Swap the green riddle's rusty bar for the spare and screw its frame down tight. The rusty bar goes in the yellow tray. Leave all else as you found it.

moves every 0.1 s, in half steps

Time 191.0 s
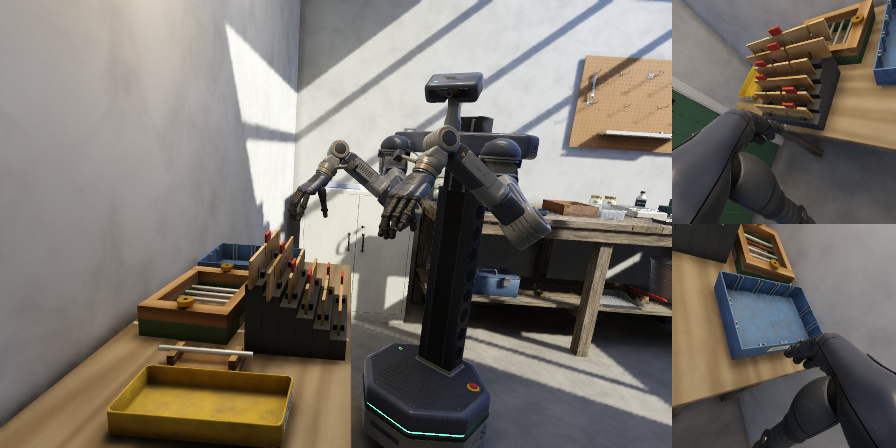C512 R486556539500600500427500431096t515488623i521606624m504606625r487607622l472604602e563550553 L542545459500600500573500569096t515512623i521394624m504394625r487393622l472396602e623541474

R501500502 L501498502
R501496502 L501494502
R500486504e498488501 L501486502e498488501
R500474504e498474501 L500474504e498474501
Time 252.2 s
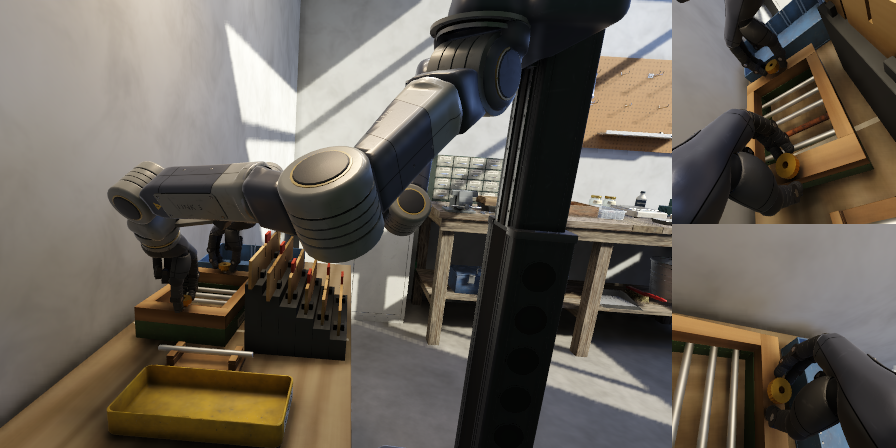C512 R441572455500600499422501562033t515523624i524571626m506571626r490540566l479539559e540530443 L436572405500600499502499400033t515477624i524430626m507429625r490460566l479461559e500513343

R500496500502594499500 L502498504501594502500
R501496502502580499500 L502496504501578502500
R502496504500546500500 L502496504500544500500
L503498501500514500500
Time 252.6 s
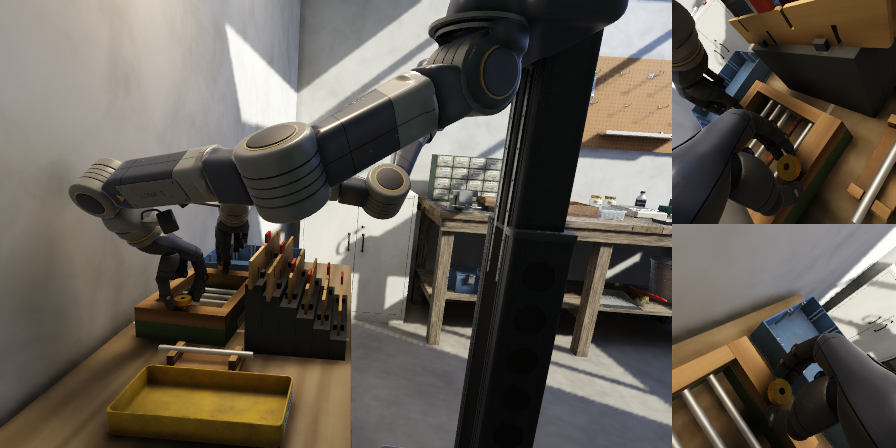C512 R440572455500600500467500594033t515523624i524571626m506571626r490540566l479539560e529521439 L436572405500600500449500414033t515477624i524430626m507429625r490460566l478461560e488507355

L504498500
hold
R502498499500500500500
hold
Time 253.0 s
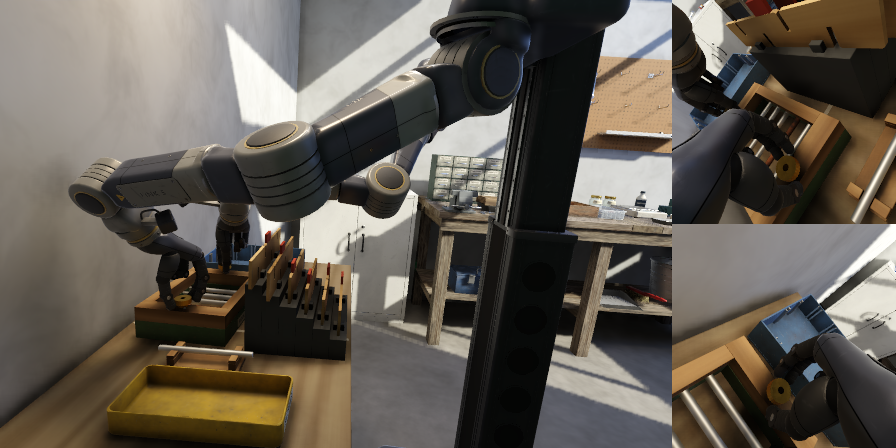C512 R441572455500600500467500595033t515523624i524571626m506571626r490540566l479539560e529520439 L436571405500600500449500414033t515477624i524430626m507429625r490460566l478461560e488507355

L501500502
L501500502
hold
hold
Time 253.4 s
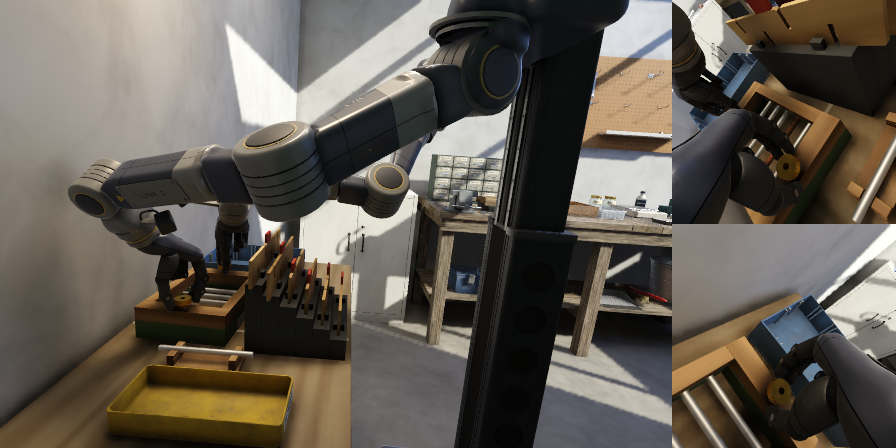C512 R440572455500600500467500595033t515523624i524571626m506571626r490540566l479539560e529520439 L436572405500600500449500414033t515477624i524430626m507429625r490460566l478461560e488507355

Rt500504500i500493499m500494499 Lt500495500i500506500m500505500
R501500502500498500500 L504498503498500501500
Rt500504500i500494500m500495500 Lt500495500i499506500m500505500
Rt500504500m500501500 L503498501500498500500t500495500i499501500m500505500
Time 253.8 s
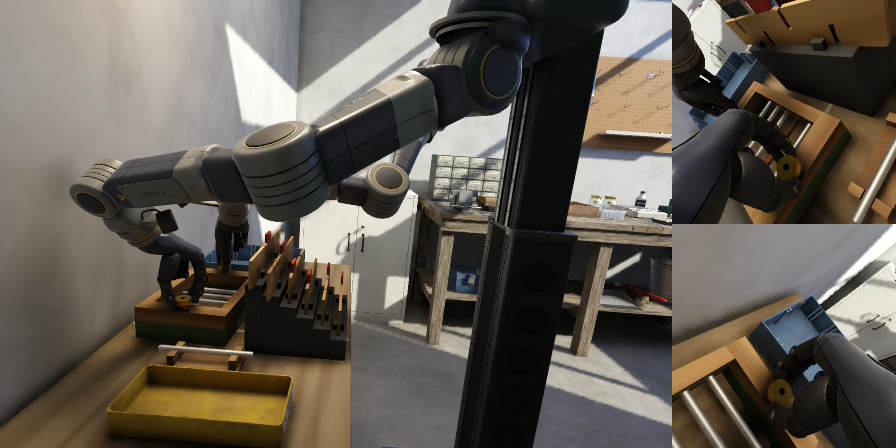C512 R440572455500600500467500594024t515526624i524565626m506566625r490540566l479539560e529521439 L436572405500600500449500414024t515473625i524434626m507434626r490460566l478461560e488507355

Rt501503500i499499500m500499500 Lt500497499i499503499m500501499
R503498501500492500500t501508498i499497498m500496498r500500498l500501498 L502500499500492500500t500492498i499506498m500503498r500500499l500500499e500496496
R503500501500464500500t501511497i499494498m500494498r500500497l501500497 L503500501500464500500t501490497i499507498m499505498r500500497l501500497e521510470
R504500503500432500500t501508498i499495499m500496499r500500497l501501497 L503498501498432501500
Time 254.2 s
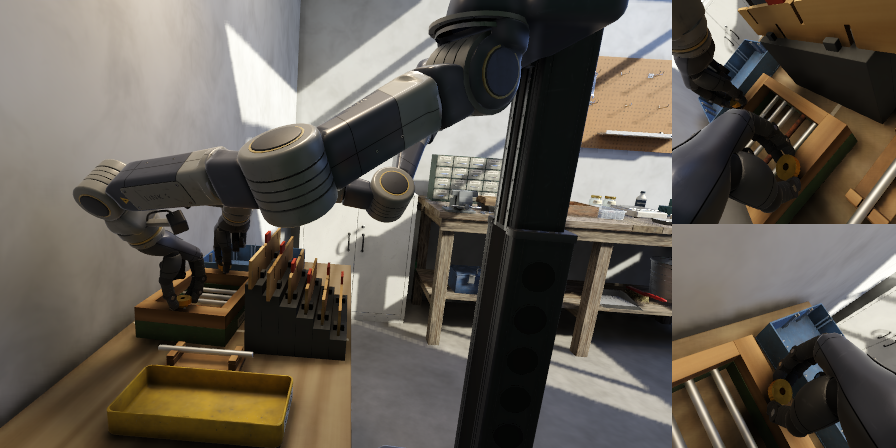C512 R440572455501600500449500586022t515528624i524565625m506566625r490540564l479539557e532523440 L436572405500600499467500406022t515471624i524435626m506434625r490460564l479461558e490508352

R504498503498410501500t500509498i499494499m500495499r500500497l501501497e560546520 L503498501498410501500t501490497i499507498r500500497l501499497e568536437
R504500503498402501500t500510497m500494498r500500497 L503498501500402500500t501489497i499508498m500506498r500500497l501499498
R504500503501402502500t500512497i499492498m500493498r500500497l500500498 L503500501501402502500t502488497l500500498
R504498503501404502500t500513497r500500497l500500498 L503500501501404502500i499509498m500507498r500500497l500500498e569542478
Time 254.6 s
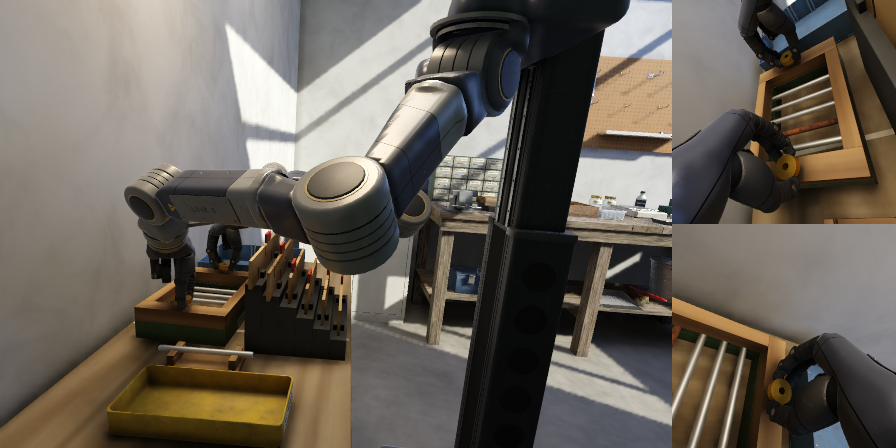C512 R441572455500600500405500531022t516529624i524565626m506566625r490540560l479540554e543533446 L436572405500600499538499407022t515471624i524435626m506434625r490460561l479460555e506516339

R501498502500408500500l500500498 L503498501500408500500l500500498
R501500502500412500500r500501497l500501498 L503500501500412500500r500499497l500499498e544540508
R504500503498410501500 L503500501498412501500
R504500503497408499500 L503498501498408501500
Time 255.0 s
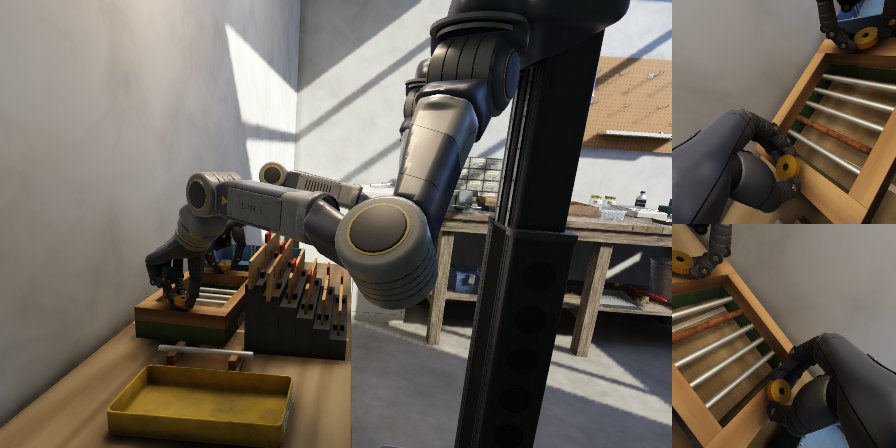C512 R441572455500600500407500464022t516528624i524565626m506565625r490541557l479541552e540537455 L436572405500600500588500452021t515471624i525435626m506435625r490459558l478459552e517525340

R501500502499406498500t499513496r500501499l500501499e431486523 L501498502500404500500t502487496m500506497r500499499l500499498
R501500502499400498500 L501498502500400500500
R501500502497396499500 L503500501498398501500
R502498504497396499500r499501499e406458531 L503500501497396499500r500499499e454512570
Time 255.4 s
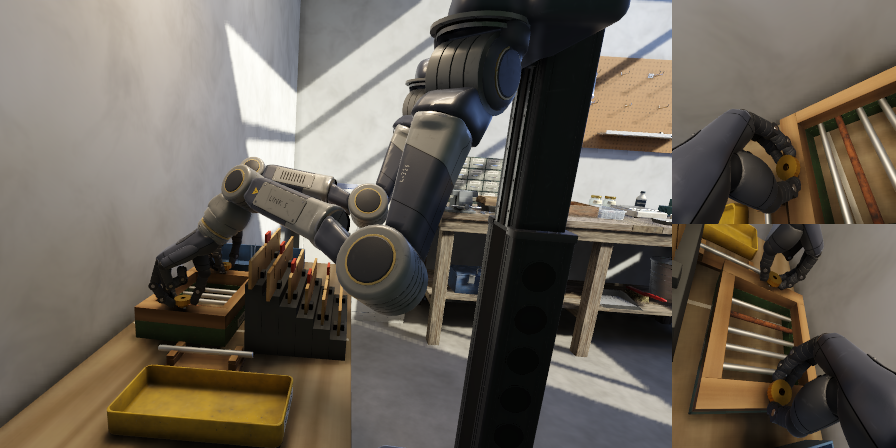C512 R440572455500600501449500414022t515528624i524564625m506565625r490542557l478542551e523533461 L436572406500600501599500515021t515471624i524436626m506435625r490458557l478458551e519536355

R502498504498396501500 L500498500497396499500
R501498502500396500500 L500498500497396499500
R501498502499398498500 L502498499498398501500t502488497i498506498m500505499e430478573
R501498502499406498500 L503498501498406501500
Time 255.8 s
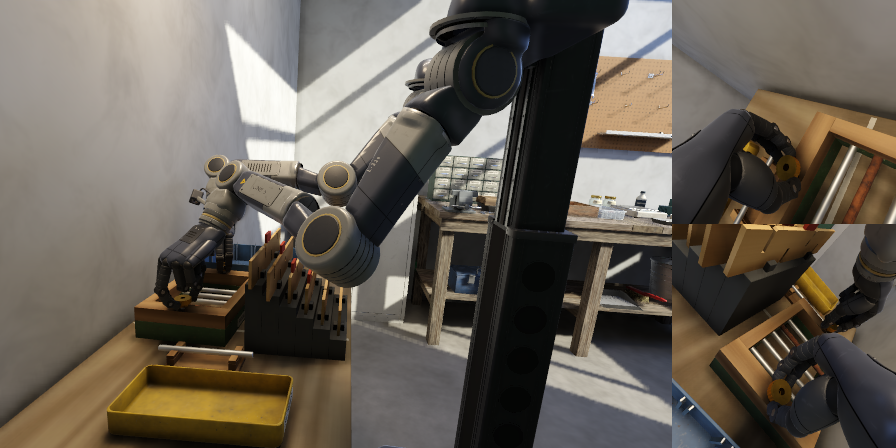C512 R440572455500600499533499405022t515528624i524564625m506565625r490543556l478542551e505522470 L436572406500600499552501586022t515472624i524436626m506435625r490458556l478458551e505533370

R504498503500424500500 L503498501500424500500
R504498505502458499500 L503498501500460500500t502489497
L503498501500488500500t502491498i499506498m500504498
hold
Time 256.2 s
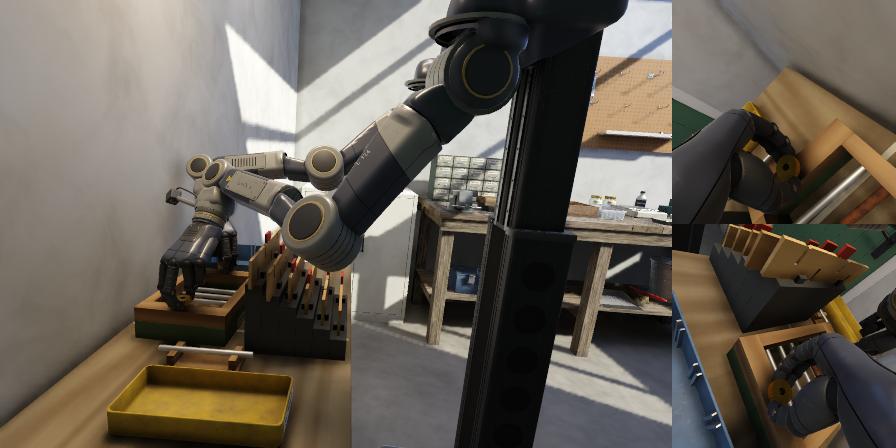C512 R440572455500600500556500417022t514528624i524564625m506565625r490543556l478542551e497513474 L436572406500600499527501596022t515472624i524435625m506435625r490458556l478458551e500531378

Lt501491498
hold
hold
L503496501
hold
